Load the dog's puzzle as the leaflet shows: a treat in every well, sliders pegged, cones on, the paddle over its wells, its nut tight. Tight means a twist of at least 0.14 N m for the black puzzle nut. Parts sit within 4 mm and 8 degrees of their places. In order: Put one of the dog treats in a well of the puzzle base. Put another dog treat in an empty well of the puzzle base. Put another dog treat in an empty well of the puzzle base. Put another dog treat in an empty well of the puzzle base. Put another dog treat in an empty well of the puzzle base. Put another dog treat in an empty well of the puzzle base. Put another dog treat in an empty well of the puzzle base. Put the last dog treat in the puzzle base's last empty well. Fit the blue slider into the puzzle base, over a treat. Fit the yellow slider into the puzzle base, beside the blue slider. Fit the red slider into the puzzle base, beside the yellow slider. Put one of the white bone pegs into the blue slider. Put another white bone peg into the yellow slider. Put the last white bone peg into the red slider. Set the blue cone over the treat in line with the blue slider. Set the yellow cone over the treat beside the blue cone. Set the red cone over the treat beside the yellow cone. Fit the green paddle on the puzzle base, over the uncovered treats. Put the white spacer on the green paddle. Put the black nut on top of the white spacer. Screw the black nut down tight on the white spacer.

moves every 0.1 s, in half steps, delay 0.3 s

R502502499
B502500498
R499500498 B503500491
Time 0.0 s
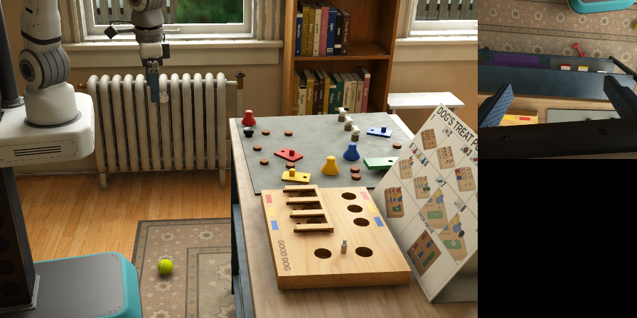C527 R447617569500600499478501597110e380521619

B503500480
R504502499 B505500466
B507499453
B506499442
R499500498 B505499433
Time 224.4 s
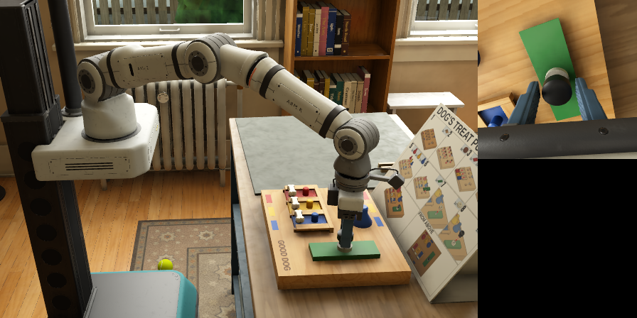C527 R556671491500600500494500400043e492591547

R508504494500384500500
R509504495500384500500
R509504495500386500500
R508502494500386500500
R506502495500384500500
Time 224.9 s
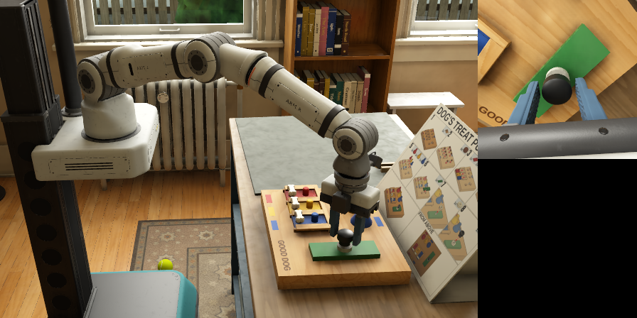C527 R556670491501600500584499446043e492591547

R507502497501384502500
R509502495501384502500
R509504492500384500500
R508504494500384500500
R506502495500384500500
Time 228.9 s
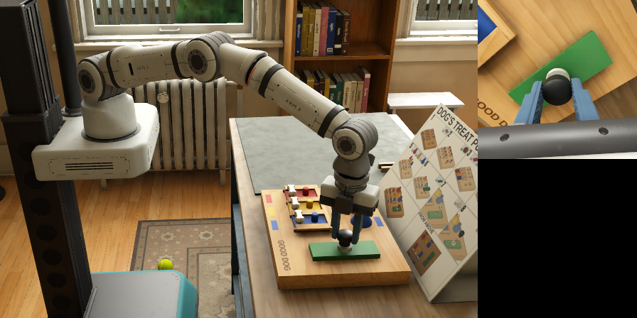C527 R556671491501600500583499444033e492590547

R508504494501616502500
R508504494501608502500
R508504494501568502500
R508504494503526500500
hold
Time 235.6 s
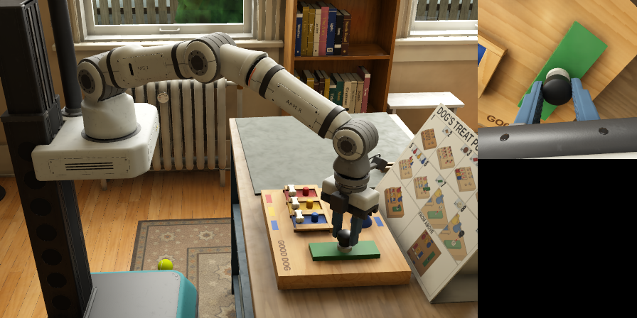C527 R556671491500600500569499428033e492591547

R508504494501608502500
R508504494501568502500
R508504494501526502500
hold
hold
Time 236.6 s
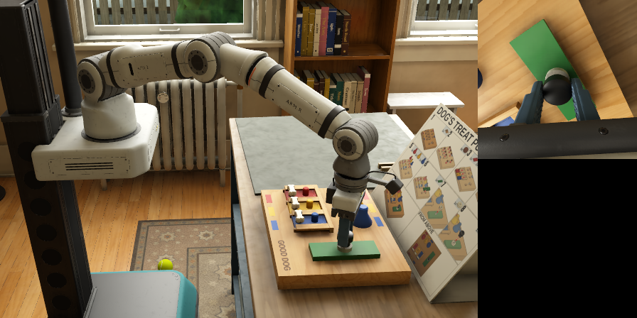C527 R556671491501600499461500408033e492591547

R509502495500452500500
R509502495501410502500
R509502495501388502500
R509504495500384500500
R508504494502384499500
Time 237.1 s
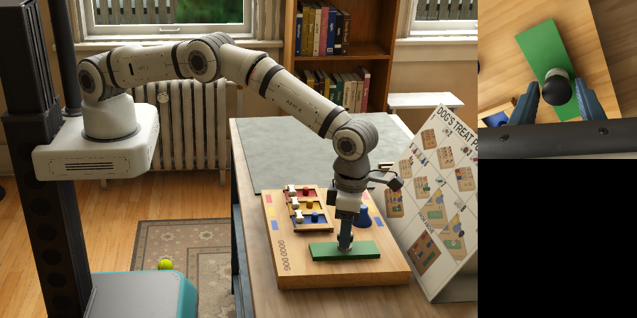C527 R556671491500600499484499401043e492591547

R508502494502384499500
R508504494500384500500
R507504497500384500500
R507502497500384500500
R508502494500384500500
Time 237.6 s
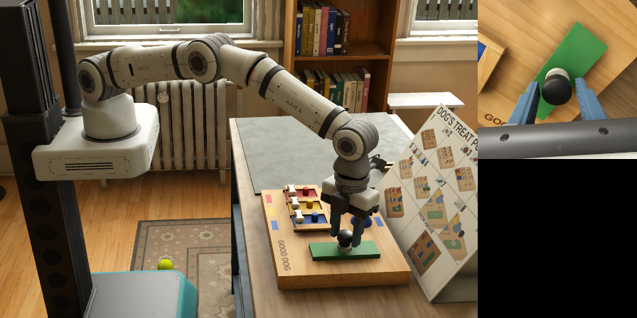C527 R556671491501600500578499438043e492591547

R508502494500384500500
R508504494501386502500
R508502494501386502500
R509504495500384500500
R509504495500384500500
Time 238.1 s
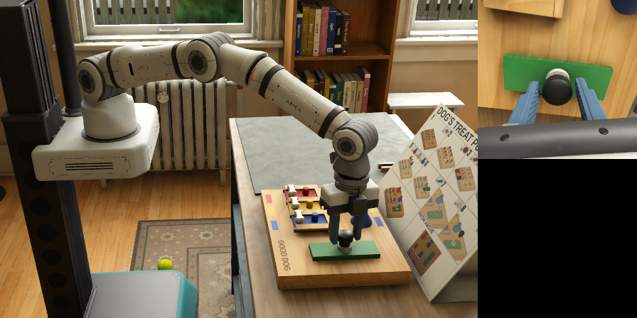C527 R556671491501600499596500528043e492591547

R509502495500384500500
R508502494500384500500
R508504494500384500500
R508504494500384500500
R509504495500384500500
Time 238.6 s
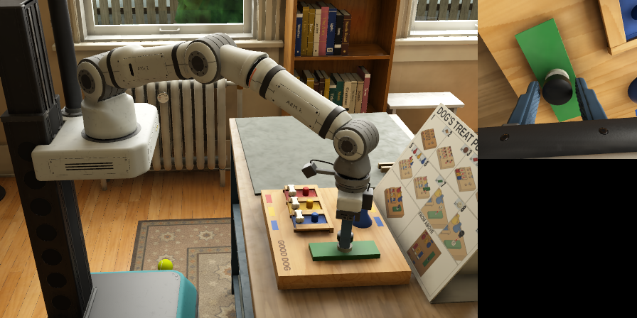C527 R556671491500600500512500599043e492591547

R509502495500384500500
R509502495500392500500
R508502494500432500500
R508504494500474500500
hold
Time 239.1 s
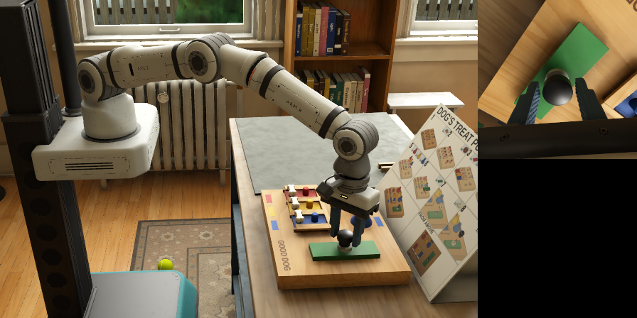C527 R556671491500600499419501559043e492591547

hold
R507502497501500502493
hold
hold
R508504494
R508504494500500500493
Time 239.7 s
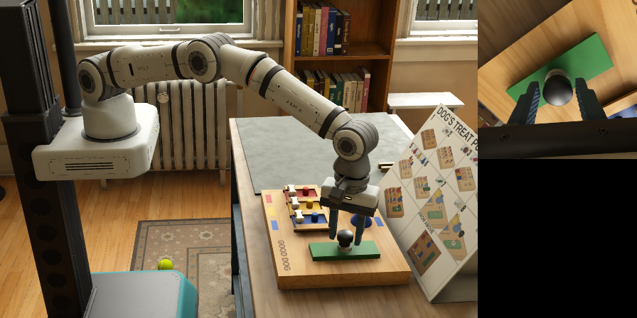C527 R556671491500600500409500541043e492591547

hold
hold
hold
R508502494500508500493
R508502494500548500504
R508504494500588500500
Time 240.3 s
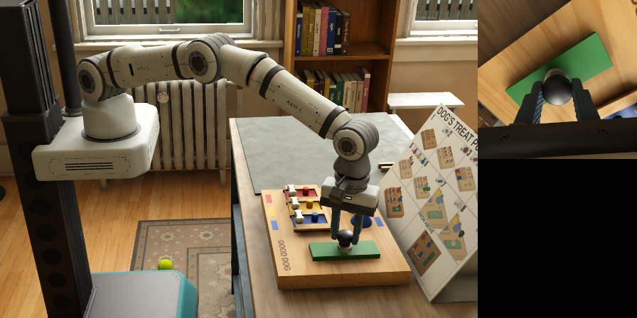C527 R556671491500600500409500541033e492591547

R508504494500610500500
R508504494500614500500
R508504494500614500500
R508504494498614501500
R508504494500614503500
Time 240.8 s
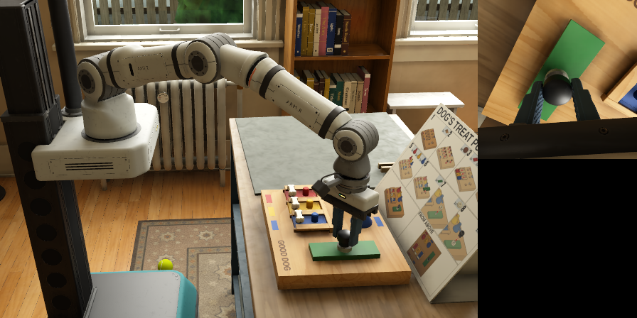C527 R556671491500600500435500576033e492591547

R508504494500614500500
R508504494500614500500
R508504494501614502500
R508504494501614502500
R508504494500614503500
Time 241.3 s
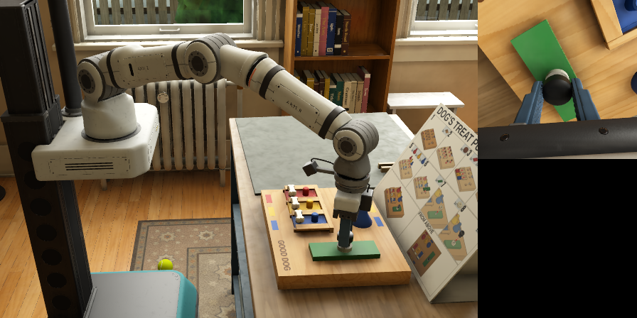C527 R556671491501600500543500590033e492591547

R508504494500614503500
R508504494500614500500
R508504494500614500500
R508504494501614502500
R508504494501614502500
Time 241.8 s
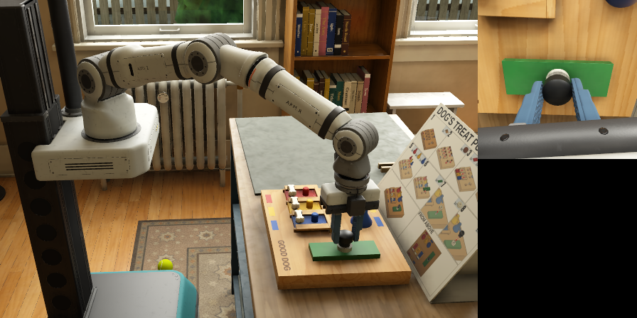C527 R556671491500600500600500508033e492591547

R509504495501614502500
R509504495501614502500
R509504495501606502500
R508504494501570502500
hold
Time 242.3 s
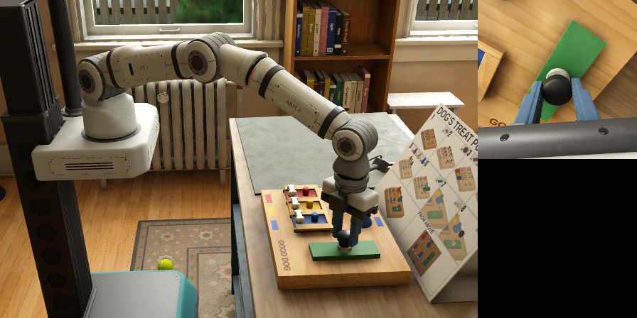C527 R556671491501600500557499418033e492591547

hold
hold
R509504495500502500515
hold
hold
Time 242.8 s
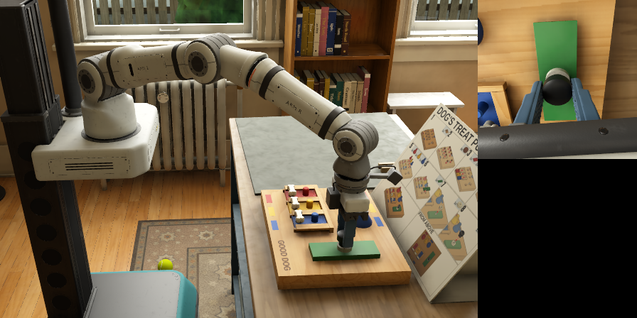C527 R556671491500600500511500401033e492591547

R508502494
hold
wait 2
R509478495500500500522
R509452495
R509422498
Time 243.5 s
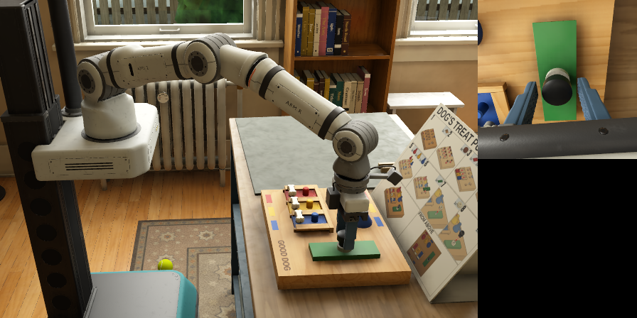C527 R556671491500600500510500400048e492591547

R507406505
R504396515
R502402524
R500428528
R502454524
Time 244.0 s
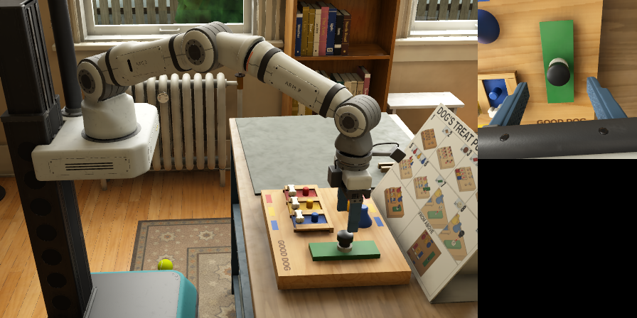C527 R556656492501600500509500400070e491584549

R503480513
R507494502
hold
hold
hold
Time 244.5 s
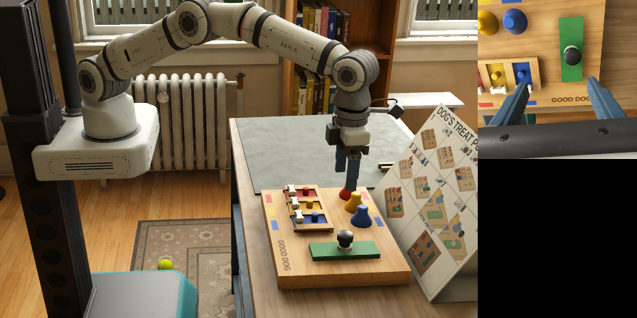C527 R554639499501600500510500400070e488571554

hold
hold
hold
hold
hold
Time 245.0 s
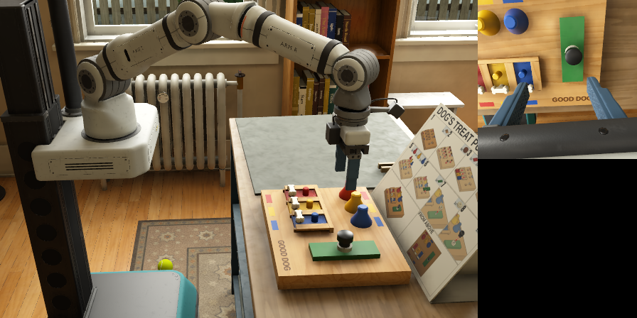C527 R554639499501600500510500400070e488571554

hold
hold
hold
hold
hold
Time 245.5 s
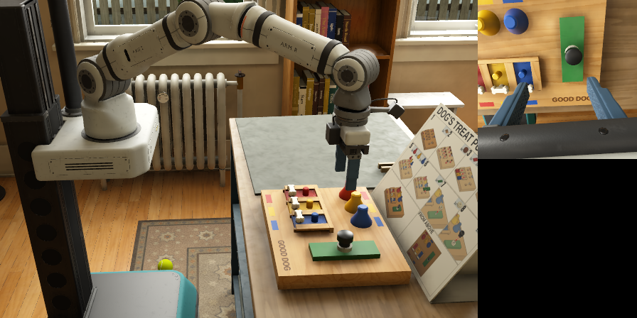C527 R554639499501600500510500400070e488571554

done
